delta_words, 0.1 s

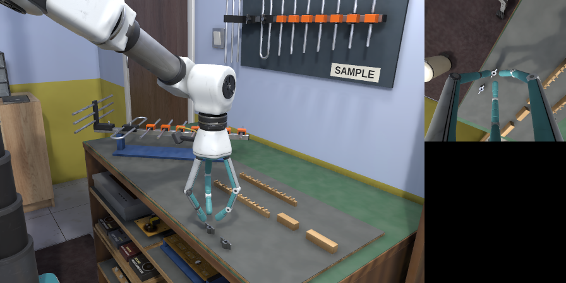R 3 400 687, -1 100 0, 79 0 61, 22, tips 0 -18 199, 15 9 199, -15 9 199. Base. Camera 453, 1 32 95, 100 -2 0

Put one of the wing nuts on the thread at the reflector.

R right 1 near 2 cw 1 open 1t500500500i500500500m500500500 B500500500
